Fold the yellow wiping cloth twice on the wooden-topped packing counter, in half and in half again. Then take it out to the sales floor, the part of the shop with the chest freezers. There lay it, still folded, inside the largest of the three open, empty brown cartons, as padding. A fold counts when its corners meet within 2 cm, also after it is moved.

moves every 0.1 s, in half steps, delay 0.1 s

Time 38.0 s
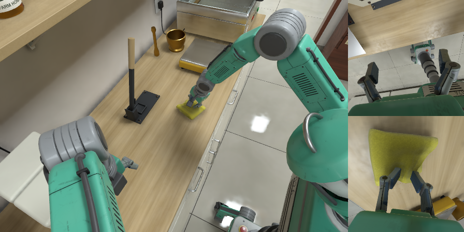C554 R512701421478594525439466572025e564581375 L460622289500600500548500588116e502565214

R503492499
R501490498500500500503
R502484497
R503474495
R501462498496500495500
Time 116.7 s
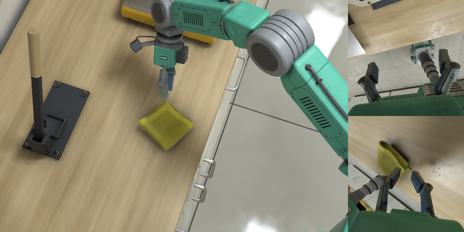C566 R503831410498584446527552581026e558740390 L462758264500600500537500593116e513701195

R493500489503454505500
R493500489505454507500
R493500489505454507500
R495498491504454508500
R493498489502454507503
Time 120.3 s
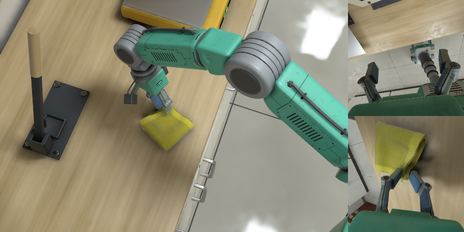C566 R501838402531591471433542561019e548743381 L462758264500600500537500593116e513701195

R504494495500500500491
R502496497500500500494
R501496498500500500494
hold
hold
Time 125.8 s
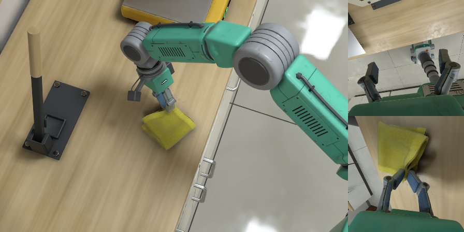C566 R504837403528592471437540567006e552740384 L462757264500600500537500593116e513701195

R500496497
hold
hold
R501496498502500501500
hold
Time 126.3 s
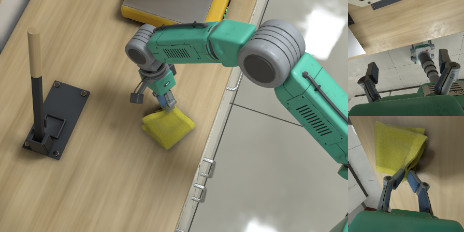C566 R504837402523594475436534568006e554737383 L462758264500600500537500593116e513701195

R502496497500500500511
hold
hold
R501496498
hold
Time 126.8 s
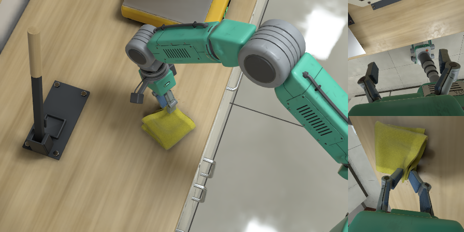C566 R504837402523594475436534568018e554737383 L462758264500600500537500593116e513701195

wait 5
R498498499
hold
hold
R501496498
hold
R501496498502500501500
R503496500508502506500
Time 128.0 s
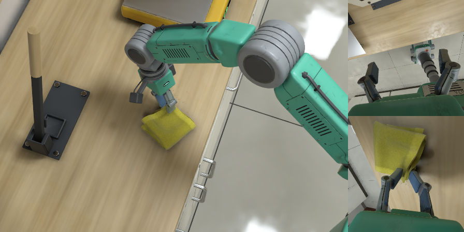C566 R504837403523594475436534568018e553738383 L462758264500600500537500593116e513701195

R503498500514504511503
R502498501520508516500
R499498504523510519500
R495498509517508514500
R493498512506506505500
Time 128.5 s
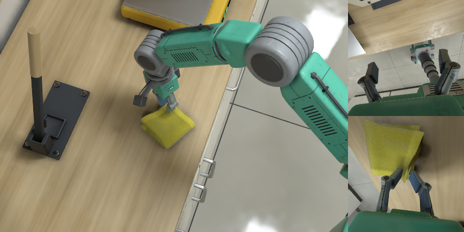C566 R504838404512598487436517575018e556730380 L462757264500600500537500593116e513701195

R490498515502504501500
R490498515500504500500
R492492514500508500500
R493482512500514500505
R494470511502524501500
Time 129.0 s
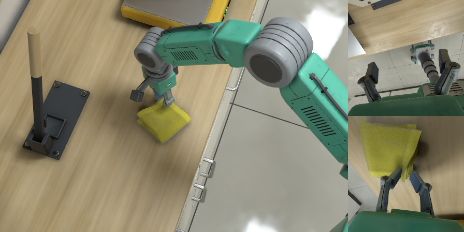C566 R501838408509599489440514579021e555731381 L462758264500600500537500593116e513701195

R498462509502530501507
R501462506500530500500
R502470501500524500500
R500482500500512500500
R501492498
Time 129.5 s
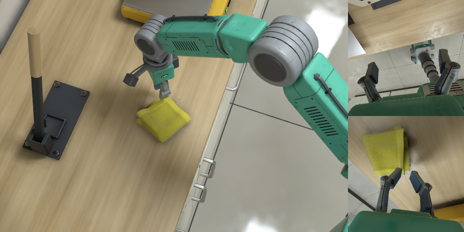C566 R500830410505599488461513591021e557728379 L462757264500600500537500593116e513701195

hold
hold
hold
hold
R504498498494510498500
R506500499488522496500
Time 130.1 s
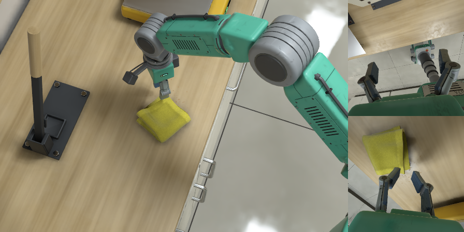C566 R500830410506599487462514592028e557728379 L462758264500600500537500593116e513701195

R508502503482534494500
R509502505477542490497
R509502505476546489500
R508502503475544490500
R509502502476544491500
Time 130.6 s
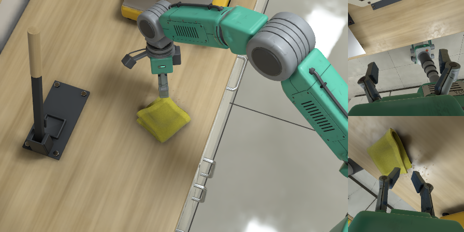C566 R502831412506594467498533594025e558734386 L462758264500600500537500593116e513701195

R509502502476546491500
R509500502475546490500
R510502503475544490500
R509502505475544490500
R508502503476546489497
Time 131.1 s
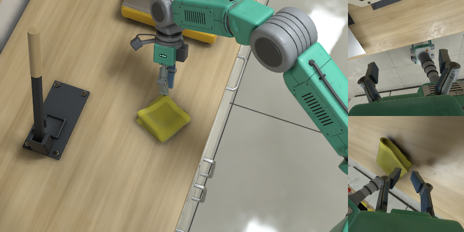C566 R504833413496584446538552577025e561742394 L462758264500600500537500593116e513701195

R506500502476546489500e509524520
R508500503476544491500
R508500503481536492500
R507500501485526493500
R502498497492514497500
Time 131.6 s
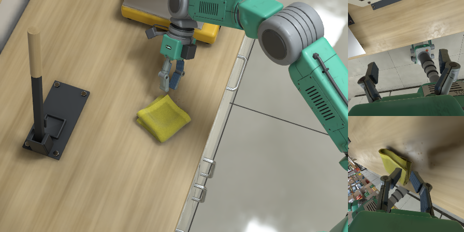C566 R505834415480572434567559544022e565746400 L462758264500600500537500593116e513701195

hold
hold
R502496497500500500500
hold
R499500494
R499502489
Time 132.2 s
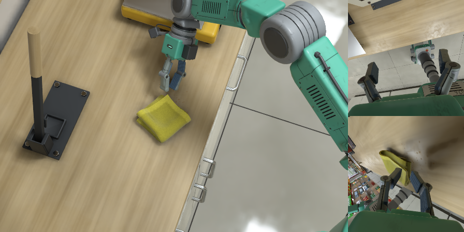C566 R505834415478571433570559540022e567746401 L462758264500600500537500593116e513701195

R497506485
R498508483
R497510485
R499506489
R501502493
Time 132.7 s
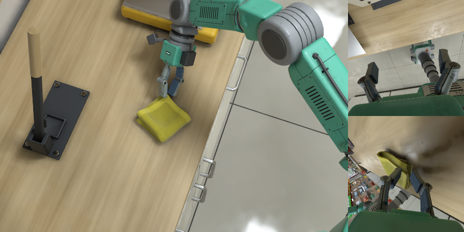C566 R504837412478571433570559540022e565747400 L462758264500600500537500593116e513701195

R501496496500500503500
hold
hold
R500496497501500498490
R498494496501500498478
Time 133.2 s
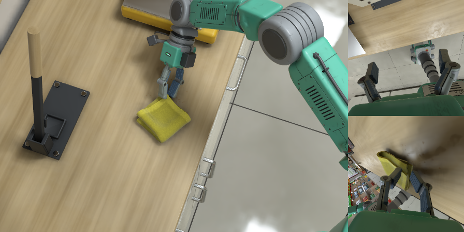C566 R504837411477571433569560540022e566747400 L462758264500600500537500593116e513701195

R497494495
R497492495
hold
hold
R500494497
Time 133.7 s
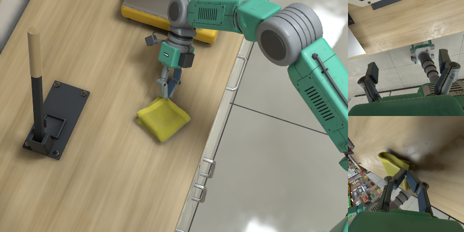C566 R503837411478571433569559540003e565747400 L462758264500600500537500593116e513701195

hold
R501496496
hold
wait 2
R501492498505500507500
R500486497510498516500
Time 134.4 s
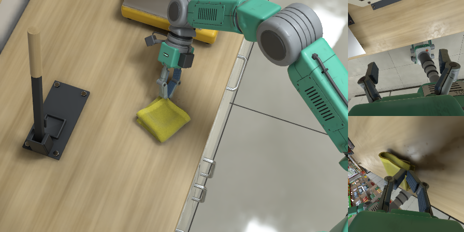C566 R503837411478571433570559540003e565746399 L462758264500600500537500593116e513701195

R501480496516496525500
R499480494521496532500
R497484495525494533500
R495490496525494533500
R496496499524492531500
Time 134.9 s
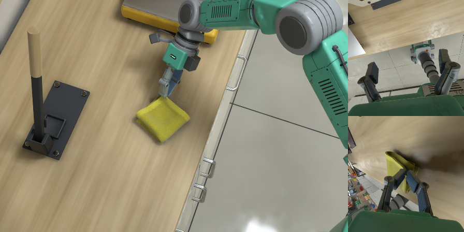C566 R502834410463574443553567552003e574738401 L462757264500600500537500593116e513701195

R496500499524492531500e536498519
R496500499525494533500
R496500499525496533500
R498502499520498526500
R498500499515500520500
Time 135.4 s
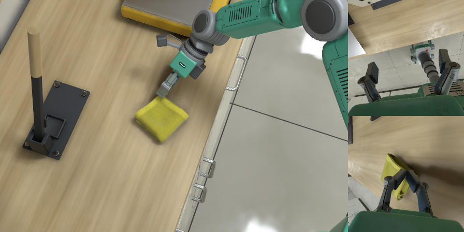C566 R501834410444571457529566569003e587736407 L462758264500600500537500593116e512701195

R498498499
R500498497502500504500
hold
R502496497
R502496497500500500509
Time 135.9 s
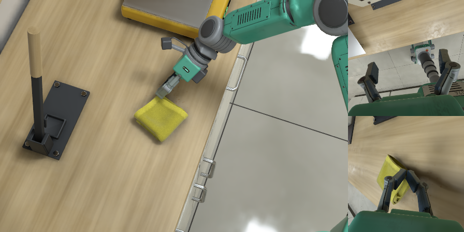C566 R500835410437568461523564574003e592739410 L462758264500600500537500593116e512701195

hold
R501496496501500498510
R501494496503500500505
hold
R502494497
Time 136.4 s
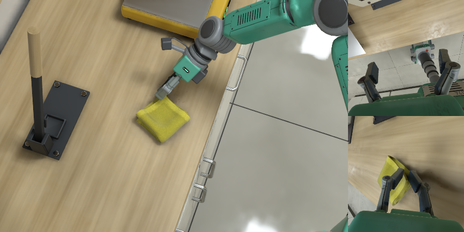C566 R500835410438568462523563574013e592738410 L462758264500600500537500593116e512701195

R504494498
R509492505500500500505
R513492510500498500508
R513490510504494495500
R508488506509488489515
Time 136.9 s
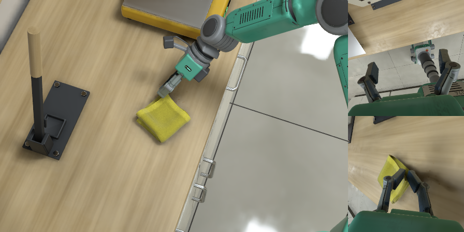C566 R502834411438568462523563574008e593738410 L462758264500600500537500593116e512701195

R502486501515480481500
R500486497520474475513
R497486495521470471500
R497486495522470469507
R498486496522472472500
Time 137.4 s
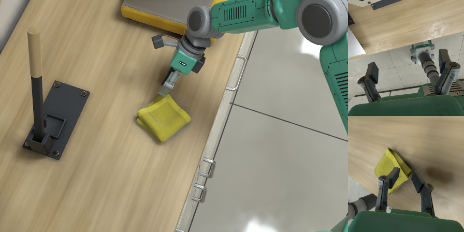C566 R502832413459583462517548586030e579730399 L462758264500600500537500593116e512701195

R498486496522472472507
R498486499522470472500
R497486498521470473504
R498488499516476477500
R500488497512484482500
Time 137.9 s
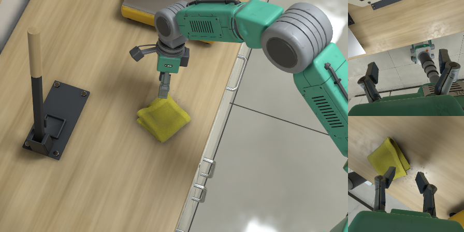C566 R501829412491596474502526596048e562727384 L462758264500600500537500593116e513701195

R501492498507490491500
hold
hold
hold
R495496493499512494497
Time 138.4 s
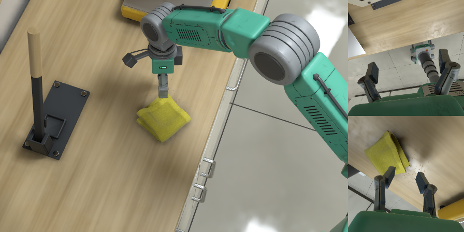C566 R501828413501598479495521598048e557728380 L462758264500600500537500593116e513701195

R486496492494524488492
R479494488491534483500
R474494487490542477491
R472494488489544476500
R471496485489546476495
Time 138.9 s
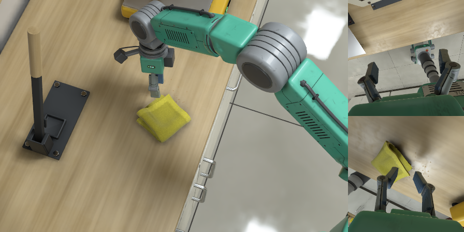C566 R497827411508596473522525594035e551734378 L462758264500600500537500593116e513701195

R473496486489546476500
R474498484489546476496
R471502482489546476500
R471508479489546476496
R471512479489546476500
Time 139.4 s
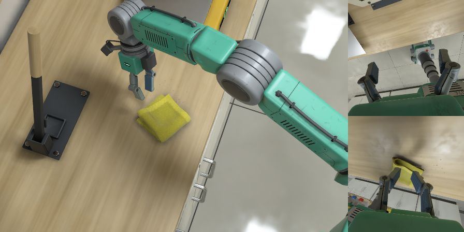C566 R488828407515590458564523573026e544750379 L462758264500600500537500593116e513701195

R473514479489546478500
R479516481491540480500
R488518483492532484500
R498520486493522489500
R504514488495514493497
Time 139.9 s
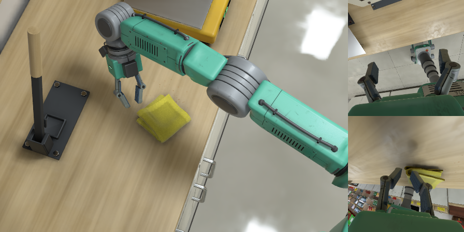C566 R481833403515583445590512542022e541772382 L462758264500600500537500593116e513701195

R506506492500508497500
hold
hold
hold
hold
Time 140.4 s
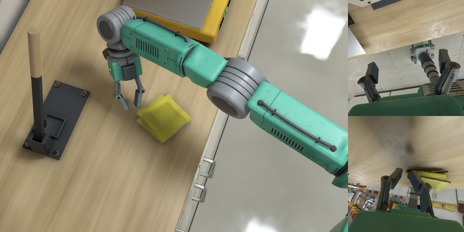C566 R481835402513581443593510536019e541774383 L462758264500600500537500593116e513701195

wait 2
R507502491
R510506487
R512506484497500500500
R514504483
R516502482500498500500
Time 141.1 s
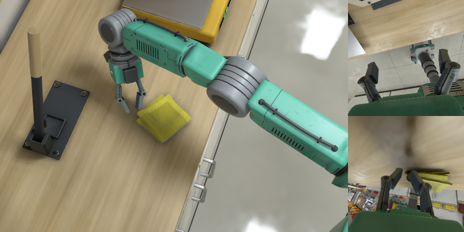C566 R482837401513581442593510536019e541770382 L462758264500600500537500593116e513701195

R515498481
R512496484
R510496487
R508496493
hold
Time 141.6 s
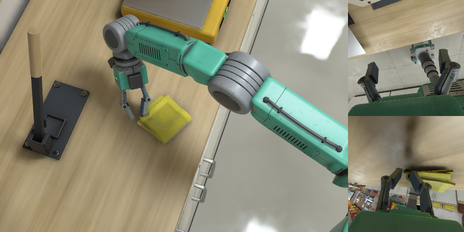C566 R485837397513581442593510536019e541762380 L462758264500600500537500593116e513701195

R502496497
hold
R502496497500500500491
R502496497
hold
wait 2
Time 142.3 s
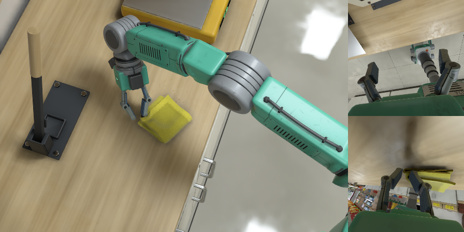C566 R485837397514581442593510536012e541761380 L462758264500600500537500593116e513701195

hold
R502496494500500500490
hold
hold
R502494497
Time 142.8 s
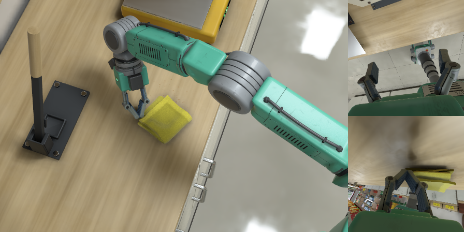C566 R485838397514580442593510536000e541761380 L462758264500600500537500593116e513701195

hold
hold
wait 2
R496490502
R494482508503500502527
R500472510511494506500
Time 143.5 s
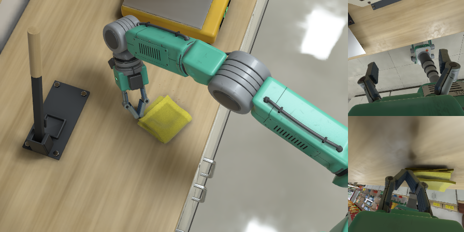C566 R485837397514581442593510536000e541762380 L462758264500600500537500593116e513701195

R509462507523486510540e495440471
R522456502533478513540
R532458498540472517540
R541476494543470519540
R545498492543470519540
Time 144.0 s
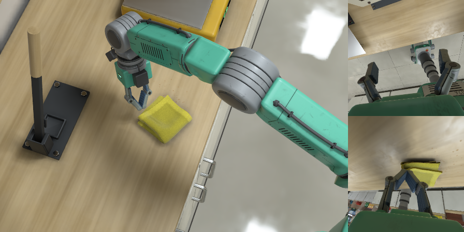C566 R488829399511592463585510552000e542741371 L462758264500600500537500593116e513701195

R547518489542470518540
R544528489540474517540
R533532491527482511540
R518532494512492504540
R507534498504498501540
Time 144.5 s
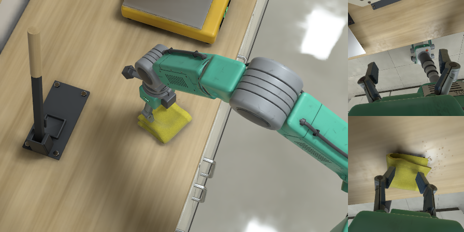C566 R499833397500600499569501573056e547723355 L462758263500600500537500593116e513701195

R503534500501500498535
R503526500500500500500
R503518500
R503508500
hold
